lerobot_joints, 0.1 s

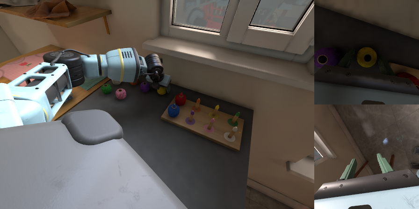R joints 88 84 -121 132 -2 -47 5, 312 -376 655, 48 0 -87, -87 1 -48, 60. L joints 100 61 -82 85 -118 61 50, 620 466 779, 41 13 -90, 34 -94 1, 68. Torso joints 361. Base. Head 46 46. Camera 186 58 1264, 49 50 -72, 72 -70 0
{"right_j1.pos": 88.2, "right_j2.pos": 84.3, "right_j3.pos": -120.7, "right_j4.pos": 131.9, "right_j5.pos": -2.3, "right_j6.pos": -46.7, "right_j7.pos": 5.2, "right_grip.pos": 55, "left_j1.pos": 99.7, "left_j2.pos": 61.4, "left_j3.pos": -82.2, "left_j4.pos": 84.5, "left_j5.pos": -118.0, "left_j6.pos": 60.6, "left_j7.pos": 50.3, "left_grip.pos": 62, "t1.pos": 361.4, "forward.pos": 0.0, "left.pos": 0.0, "turn_left.pos": 0.0, "pan.pos": 45.8, "tilt.pos": 45.8}

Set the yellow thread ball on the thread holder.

{"right_j1.pos": 88.2, "right_j2.pos": 84.3, "right_j3.pos": -120.7, "right_j4.pos": 131.9, "right_j5.pos": -2.3, "right_j6.pos": -46.7, "right_j7.pos": 5.2, "right_grip.pos": 55, "left_j1.pos": 99.7, "left_j2.pos": 61.4, "left_j3.pos": -82.2, "left_j4.pos": 84.5, "left_j5.pos": -118.0, "left_j6.pos": 60.6, "left_j7.pos": 50.3, "left_grip.pos": 59, "t1.pos": 361.4, "forward.pos": 0.0, "left.pos": 0.1, "turn_left.pos": 0.0, "pan.pos": 45.8, "tilt.pos": 45.8}
